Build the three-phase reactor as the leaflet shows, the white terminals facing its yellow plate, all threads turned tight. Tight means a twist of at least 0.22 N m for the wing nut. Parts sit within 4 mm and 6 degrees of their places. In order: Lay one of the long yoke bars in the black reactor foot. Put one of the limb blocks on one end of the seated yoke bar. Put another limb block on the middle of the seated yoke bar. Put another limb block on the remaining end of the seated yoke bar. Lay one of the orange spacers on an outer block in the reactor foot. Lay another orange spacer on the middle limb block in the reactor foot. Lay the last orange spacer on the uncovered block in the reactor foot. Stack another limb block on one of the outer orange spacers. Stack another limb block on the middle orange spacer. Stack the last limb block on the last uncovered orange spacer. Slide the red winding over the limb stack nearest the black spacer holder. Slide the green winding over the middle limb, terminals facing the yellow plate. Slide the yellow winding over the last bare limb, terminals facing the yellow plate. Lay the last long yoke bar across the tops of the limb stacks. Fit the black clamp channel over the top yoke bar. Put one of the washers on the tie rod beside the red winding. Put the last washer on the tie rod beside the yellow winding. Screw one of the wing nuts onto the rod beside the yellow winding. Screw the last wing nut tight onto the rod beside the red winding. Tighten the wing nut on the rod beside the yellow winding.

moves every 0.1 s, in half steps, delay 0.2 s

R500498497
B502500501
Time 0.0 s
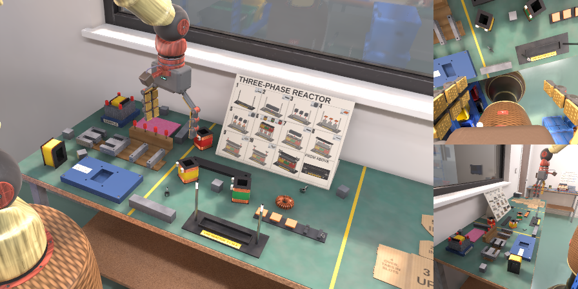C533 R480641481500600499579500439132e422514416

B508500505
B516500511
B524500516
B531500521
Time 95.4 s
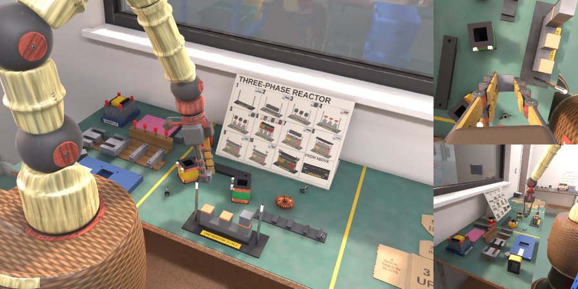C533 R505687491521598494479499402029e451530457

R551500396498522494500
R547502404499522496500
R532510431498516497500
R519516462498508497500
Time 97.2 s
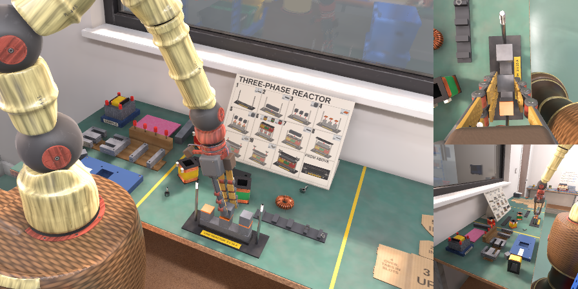C533 R519691463523597489458499409029e457533445

R497502500
R497500500
hold
R499498498
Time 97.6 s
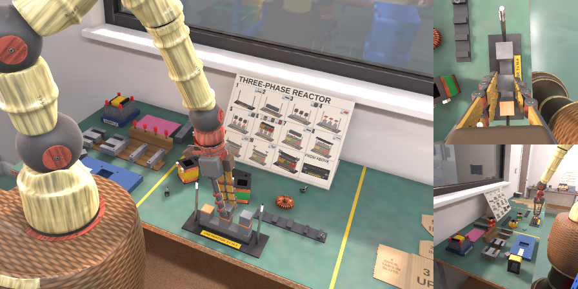C533 R518692463523597488457499410029e458534446

hold
R499498498500500500513
hold
hold
hold
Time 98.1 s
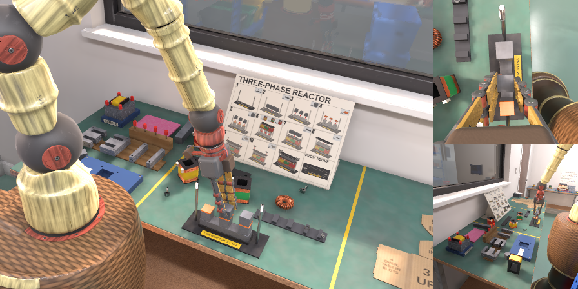C533 R518692463523597488457499410029e458534446

hold
hold
hold
hold
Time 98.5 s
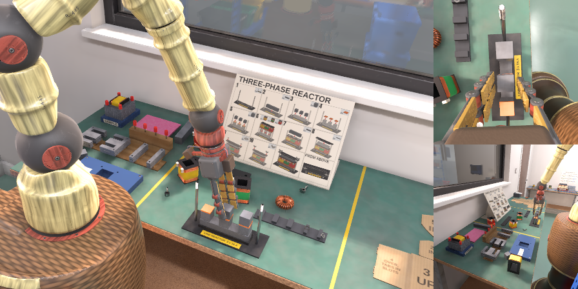C533 R518693463523597488457499410042e458534446

R493482501
R490460503
R482430506501502502500
R473408511502506503500
R457406523505510503500
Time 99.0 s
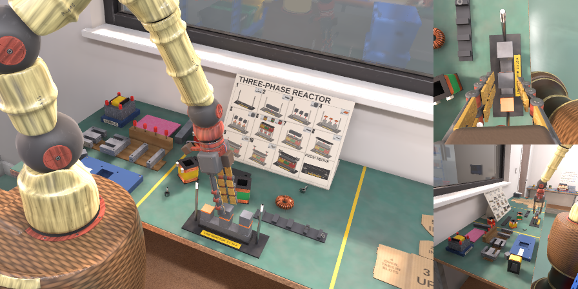C533 R517687464523597488457499410042e455532445

R439422536508512507500
R419456549508512507500
R409486559509512508500
R401512562509514508500
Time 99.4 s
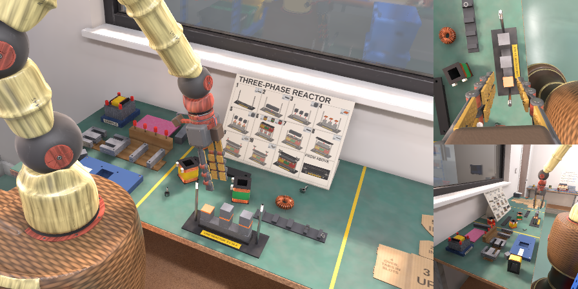C533 R507670470520598491451502413042e442522439

R403520561509514508500
R403524561507512509500
R403524561507512509500
R403524561509512508500
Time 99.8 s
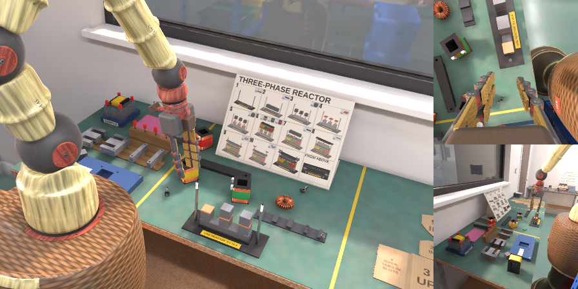C533 R488672483516599494443505418042e435521439

R403524561510512510503
R402524560509514511500
R402524560509514511500
R403524561507512509500
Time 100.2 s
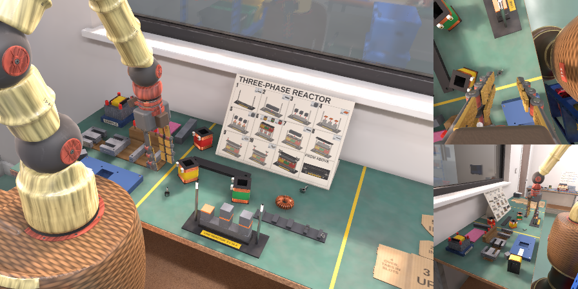C533 R468678496511599498436506423042e433523444

R403524561507512509500
R403524561509512511500
R405522560509512511500
R405522557507512509500
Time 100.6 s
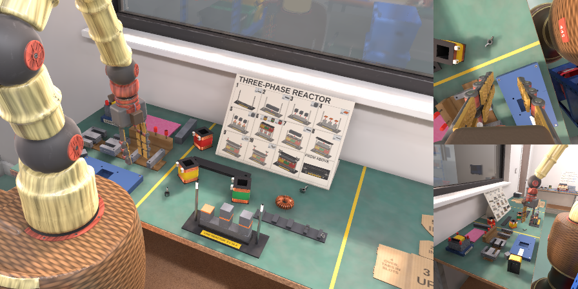C533 R448683509507600501429506430045e430525452

R405522560507514509500
R403524561509514511500
R403524561507512512500
R405522560506512511500
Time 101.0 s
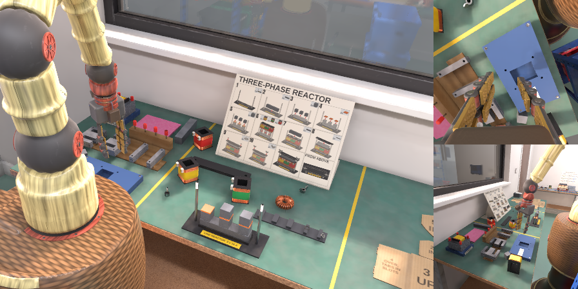C533 R429688522502600505422505437045e425529462

R405520560506514511503
R405520557506512511500
R414522553507512509500
R437522540506508508500
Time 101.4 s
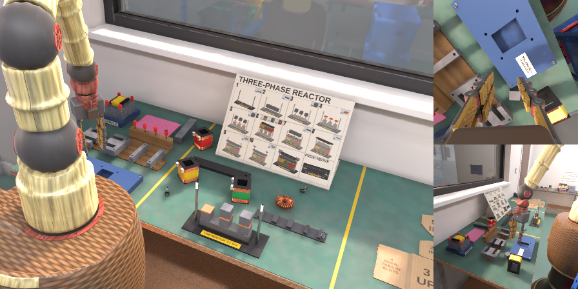C533 R409693535497600509417502445045e418534472

R463520521
R485512507501502504500
hold
hold
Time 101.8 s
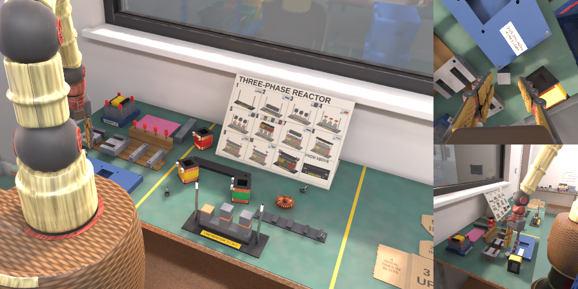C533 R398698542494599511414501448048e413539480

hold
hold
R500498500
hold
R503508500
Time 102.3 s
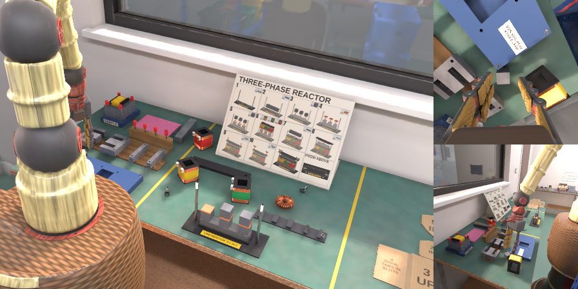C533 R398698542493599511414500449048e412540480

R505520503502500499497
R503536508
R502544509501500502488
R501542504
